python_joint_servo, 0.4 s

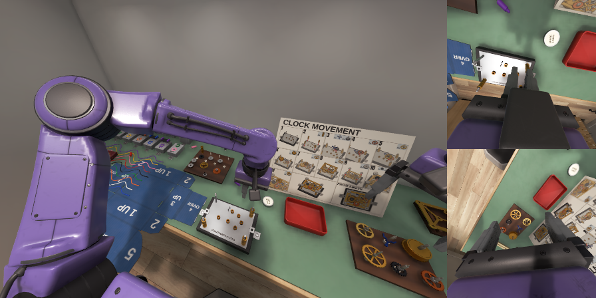R joints 155 60 60 115 82 131 -132, 370 -246 274, 0 0 -100, 69 72 0, 94. L joints 137 21 58 109 -27 -82 91, 417 43 120, 0 0 -100, 0 -100 0, 18. Torso joints 672. Base. Head 20 40. Camera 130 28 547, 72 26 -65, 34 -94 0
right.servo_j([2.713, 1.043, 1.054, 2.009, 1.432, 2.278, -2.301])
right.gripper.move(0.094)
left.servo_j([2.389, 0.373, 1.004, 1.904, -0.474, -1.427, 1.582])
left.gripper.move(0.018)
torso.move(0.672)
base.move(0.000, 0.000, 0.000)
head.move(0.346, 0.705)

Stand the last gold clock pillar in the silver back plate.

right.servo_j([2.713, 1.042, 1.054, 2.008, 1.432, 2.279, -2.302])
left.servo_j([2.312, 0.549, 0.912, 1.761, -0.536, -1.533, 1.363])
